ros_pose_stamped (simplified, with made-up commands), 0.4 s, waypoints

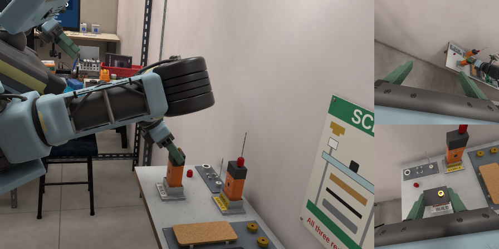R 539 -105 121, 60 -16 -78, -25 -97 1, 51. L 374 357 315, 66 -38 -65, -18 -92 35, 110. Base. Camera 37 -884 552, 52 78 -34, 85 -52 12
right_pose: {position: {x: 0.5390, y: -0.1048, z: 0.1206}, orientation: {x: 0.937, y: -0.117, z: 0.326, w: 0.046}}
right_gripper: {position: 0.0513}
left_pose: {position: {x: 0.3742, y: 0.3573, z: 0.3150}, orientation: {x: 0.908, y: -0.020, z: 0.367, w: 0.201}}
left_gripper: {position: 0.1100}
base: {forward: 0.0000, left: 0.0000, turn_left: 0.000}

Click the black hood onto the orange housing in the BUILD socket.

right_pose: {position: {x: 0.5401, y: -0.1050, z: 0.1023}, orientation: {x: 0.940, y: -0.115, z: 0.318, w: 0.040}}
right_gripper: {position: 0.0415}
base: {forward: -0.0002, left: 0.0007, turn_left: 0.000}
